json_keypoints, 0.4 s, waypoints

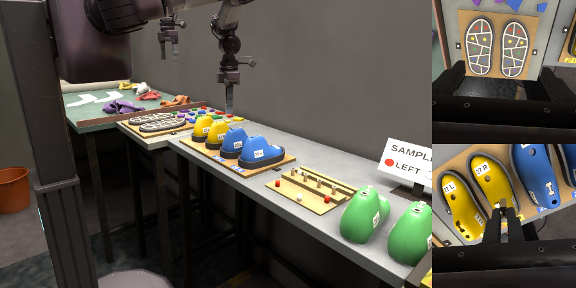R 505 -66 187, 0 0 -100, -38 -93 0, 9. L 482 359 328, 0 0 -100, 0 -100 0, 110. Base. Camera -178 -926 430, 55 76 -35, 81 -59 0
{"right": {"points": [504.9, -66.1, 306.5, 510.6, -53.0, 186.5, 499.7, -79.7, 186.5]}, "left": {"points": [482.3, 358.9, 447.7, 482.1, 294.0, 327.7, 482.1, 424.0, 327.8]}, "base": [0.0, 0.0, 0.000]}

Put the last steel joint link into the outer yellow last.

{"right": {"points": [493.2, 22.6, 291.9, 493.8, 32.5, 171.9, 492.3, 12.5, 171.9]}, "left": {"points": [482.3, 358.6, 447.8, 482.2, 293.7, 327.8, 482.2, 423.7, 327.9]}, "base": [-0.2, 0.0, -0.001]}
